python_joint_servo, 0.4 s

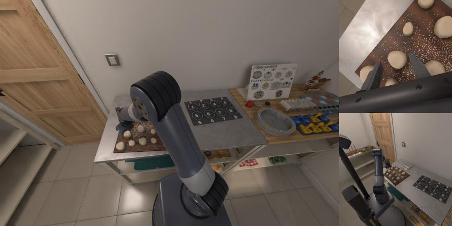R joints -38 41 89 9 28 -19, 471 349 86, 25 29 -92, 77 -64 0, 56. Torso joints 543. Base. Head -10 48. Camera 18 141 706, 66 -12 -74, -18 -98 0
arm.servo_j([-0.671, 0.714, 1.558, 0.165, 0.485, -0.339])
arm.gripper.move(0.056)
torso.move(0.543)
base.move(0.000, 0.000, 0.000)
head.move(-0.176, 0.839)

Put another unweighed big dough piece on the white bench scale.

arm.servo_j([-0.670, 0.768, 1.554, 0.189, 0.436, -0.372])
arm.gripper.move(0.053)
